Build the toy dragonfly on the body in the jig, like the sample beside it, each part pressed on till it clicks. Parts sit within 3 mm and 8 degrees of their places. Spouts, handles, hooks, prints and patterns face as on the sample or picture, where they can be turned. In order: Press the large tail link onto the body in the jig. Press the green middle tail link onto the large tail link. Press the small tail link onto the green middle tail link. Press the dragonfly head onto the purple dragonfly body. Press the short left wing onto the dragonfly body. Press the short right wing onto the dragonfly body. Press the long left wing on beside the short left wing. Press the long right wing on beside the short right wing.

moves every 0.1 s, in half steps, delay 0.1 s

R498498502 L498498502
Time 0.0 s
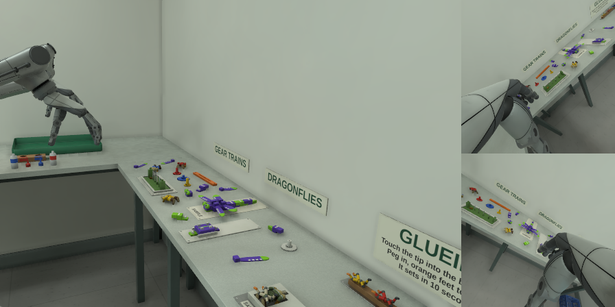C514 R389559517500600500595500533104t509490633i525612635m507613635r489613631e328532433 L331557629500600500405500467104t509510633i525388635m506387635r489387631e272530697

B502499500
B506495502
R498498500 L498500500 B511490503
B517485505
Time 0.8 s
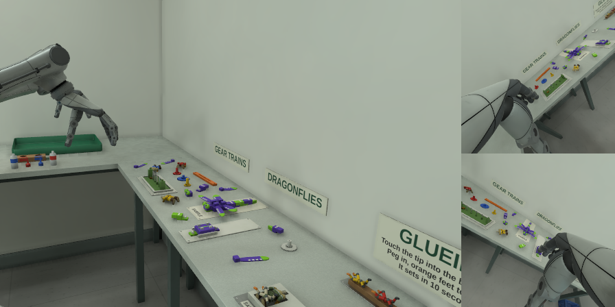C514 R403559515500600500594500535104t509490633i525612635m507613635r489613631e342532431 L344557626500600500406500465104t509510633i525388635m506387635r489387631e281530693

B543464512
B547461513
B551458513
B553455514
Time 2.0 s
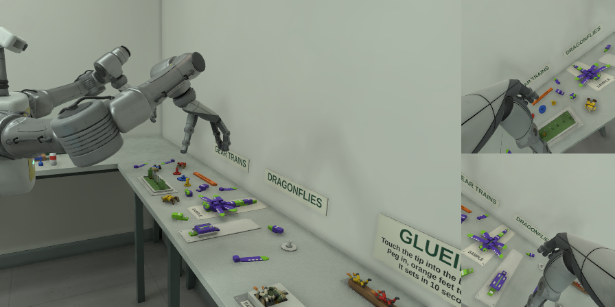C514 R491559512500600500589500546104t509490633i525612635m507613635r489613631e444532420 L418558614500600500411500454104t509510633i525388635m506387635r489387631e349530672

B550459514
B546462513
B542465511
B537468510
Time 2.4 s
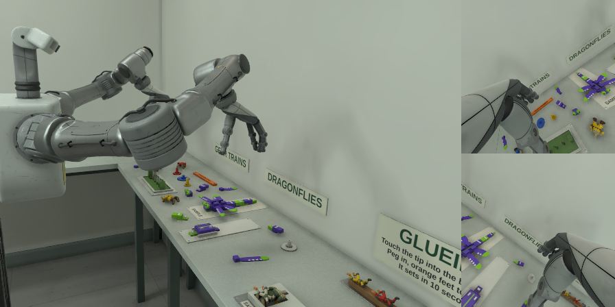C514 R516559513500600500587500550104t509490633i525612635m507613635r489613631e472532419 L439558612500600500413500450104t509510633i525388635m506387635r489387631e367530668

B533472509
B528477508
B522482506
B516487504
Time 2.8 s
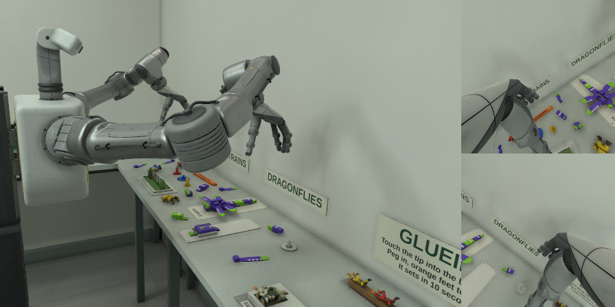C514 R532559514499600500586500552104t509490633i525612635m507613635r489613631e490532419 L452558611500600500414500448104t509510633i525388635m506387635r489387631e379530665

B510491502
hold
hold
hold
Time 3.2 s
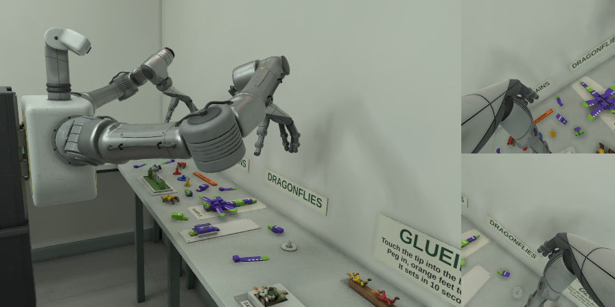C514 R535559514500600500585500552104t509490633i525612635m507613635r489613631e493532419 L455557611500600500415500448104t509510633i525388635m506387635r489387631e382530665

hold
hold
hold
hold
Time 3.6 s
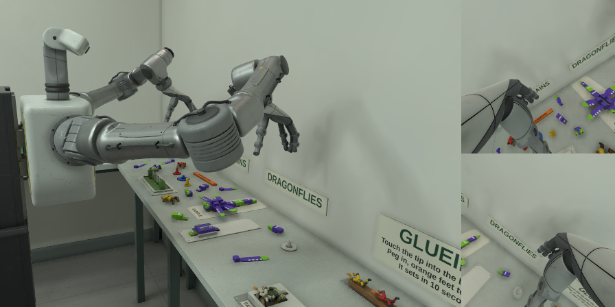C514 R535559514500600500585500552104t509490633i525612635m507613635r489613631e493532419 L455558611500600500415500448104t509510633i525388635m506387635r489387631e382530665

hold
hold
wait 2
Lm500501500
Li497500500m499516499r500509501
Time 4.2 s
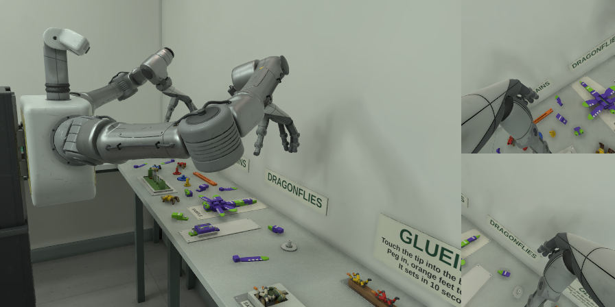C514 R535559514500600500585500552104t509490633i525612635m507613635r489613631e493532419 L455557611500600500415500448104t509510633i525388635m506388635r489387631e382530665

Li494500500m498543486r499540495
Li493500500m500559462r500566467
Li494500500m501547449r500557446
Lm502522460r502529451
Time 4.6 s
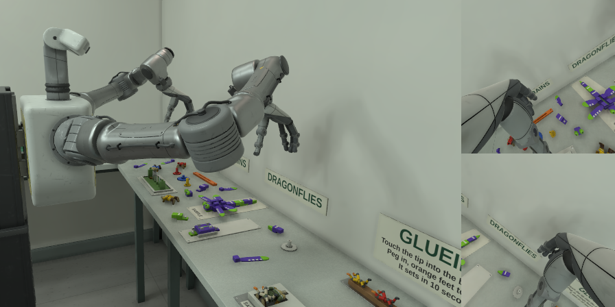C514 R535559514500600500585500552104t509490633i525612635m507613635r489613631e493532419 L455557611500600500415500448076t509510633i518388634m506448600r488452601e382530665

Lr501506473
Lm500501494r501499490
Lr500499495
Lr500499497
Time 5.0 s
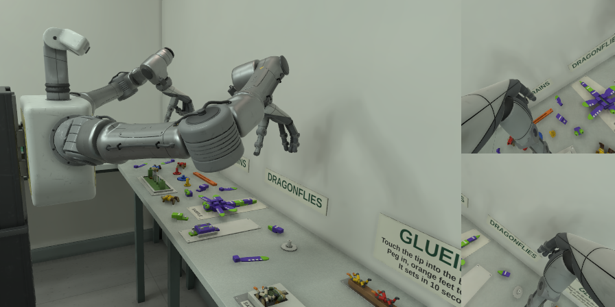C514 R535559514500600500585500552104t509490633i525612635m507613635r489613631e493532419 L455557611500600500415500448073t509510633i516388634m506453581r489457574e382530665

Rm500499500
Ri498500500m499487501r500493501
Ri495500500m498454486r499465497
Ri493500499m499442464r500435471
Ri494500499m501452451r500442448
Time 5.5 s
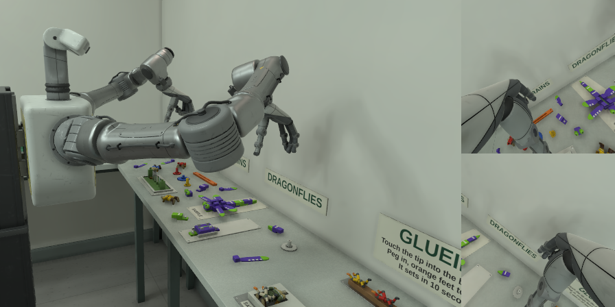C514 R535559514500600500585500552090t509490633i522612635m505581630r488590631e493532419 L455557611500600500415500448073t509510633i516388634m506453580r489456572e382530665

Rm502478463r503468446
Rm501494482r501493467
Ri499500500m501498492
Rm500500495
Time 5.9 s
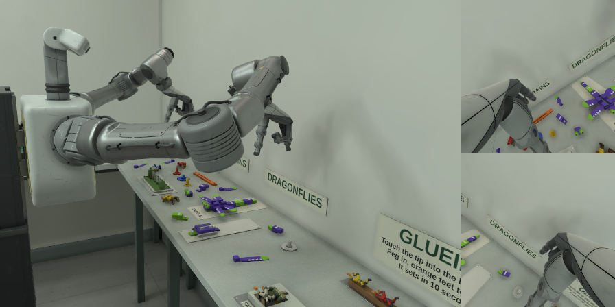C514 R535559514500600500585500552074t509490633i517612634m507547585r489543573e493532419 L455557611500600500415500448073t509510633i516388634m506453580r489456572e382530665

Rr500500499
hold
hold
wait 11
R490504513500514500500t501504501i500493502 L494488511e484486502
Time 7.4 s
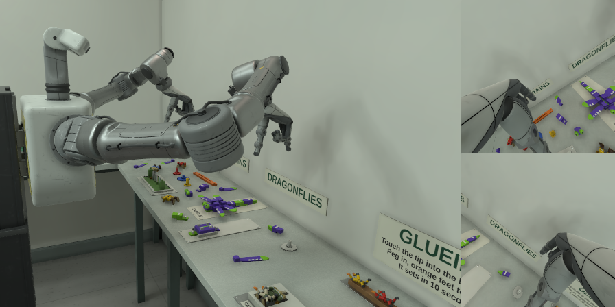C514 R535559514500600500585500552073t509490633i516612634m507547581r489543572e493532419 L455557611500600500415500448073t509510633i516388634m506453580r489456572e382530665

R480512527500532500500t501507501i500489502 L490478527e461472504
R471518546500550500500t502510501i500487501 L479478560e430480512
R463520557500562500500t502510500i500489500 L469488590
R458524569498572500500t502510500i500491500 L457496611
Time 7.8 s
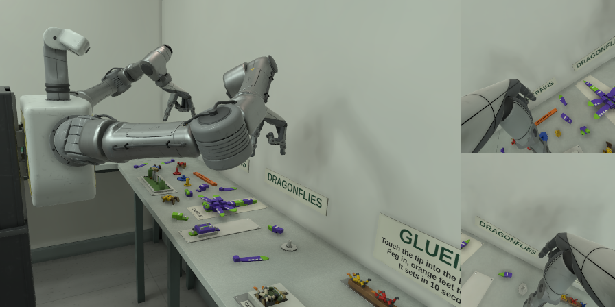C514 R530563521499600501597501522056t510500634i516598636m507547581r489543572e501533431 L452554622500600500415500448073t509510633i516388634m506453580r489456572e369526667

R457528573498576500500t502509500i500491500e549474635 L453498616
R457530573498580498500t502510500i500489500e535446645 L447500613e382516503
R456528568498580498500t502510500i500491500e520438651 L440500608
R456530568498580500500t502509500i500497500e508440651 L441502600
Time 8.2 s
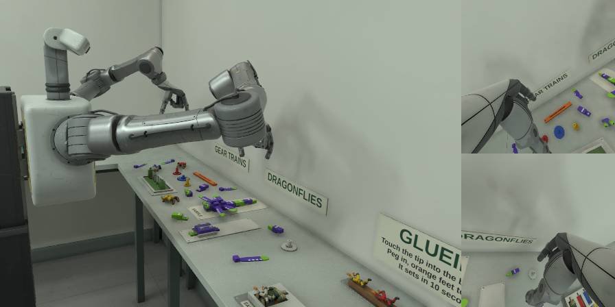C514 R522569536500600501594500467038t512512634i516586636m507547581r489543572e508524459 L442554646500600500414500448073t509510633i516388634m506453580r489456572e344528668

R458530569498580500500t501503500i500498500e494440649 L449504587
R460530569500580500500t500501500e483446643 L465512560
R460532567500580500500t500501500e474458638 L481518532
R460532565500580500500t500498500i500498500e467468629 L492512511
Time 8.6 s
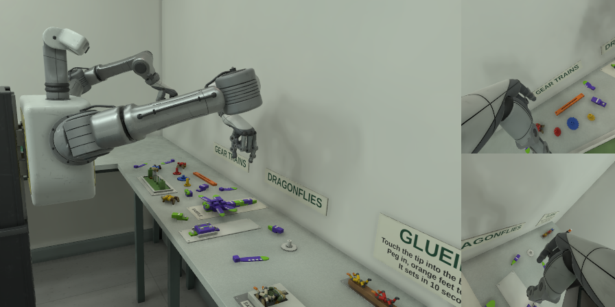C514 R513576551500600500561500421033t513516634i516584636m507547581r489543572e505513488 L434557660500600500414500448073t509510633i516388634m506453580r489456572e329527664

R460530565500580500500t500504499i500493499m500500499r500500499e460474621 L498504500
R460530567502580500500t500501500i500500499e457482615
R458530567502580500500t500502500i500502500e454490606
R458530567502578500500e456500597
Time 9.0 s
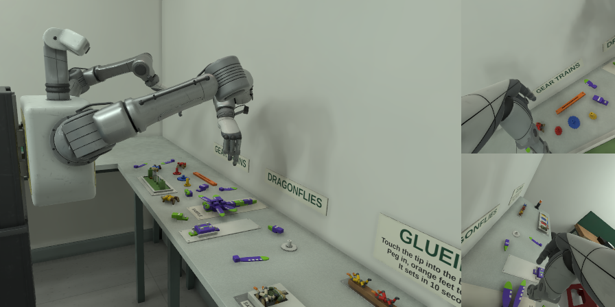C514 R505582566501600499508499400031t513518634i516582635m507547580r489543571e497508512 L433558660500600500415500448073t509510633i516388634m506453580r489456572e329527664

R460530567502578500500r500500501e466524582
R460532565504578501500e484550564
R460534565504580503500e495566550
R460534565504580503500
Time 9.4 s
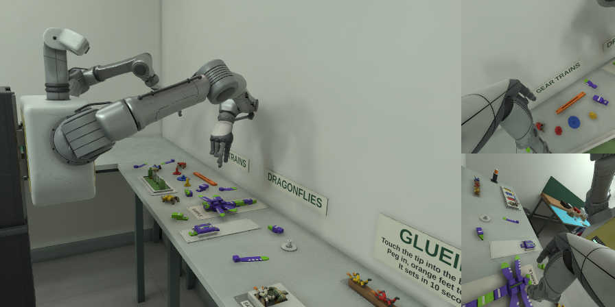C514 R497589580501600499453500412032t513518634i516584636m507547580r489543572e491515526 L433558660500600500415500448073t509510633i516388634m506453580r489456572e329527664

R458534565502578502500
R456532564502578500500
R458532565504580501500
R462532567504580501500
